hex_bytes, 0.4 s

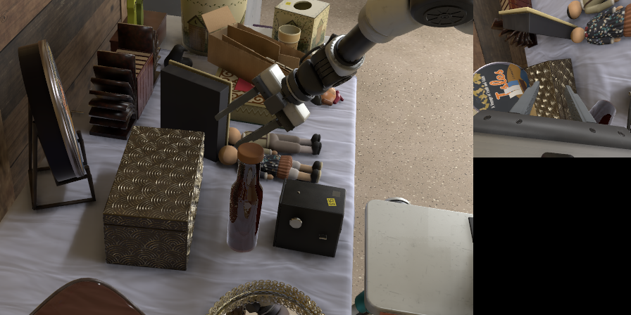R 43 787 1181, -68 71 18, 62 69 -38, 62. Camera 988, 4 59 81, 100 -7 0

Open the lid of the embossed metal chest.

86D846A4C93D69054583E
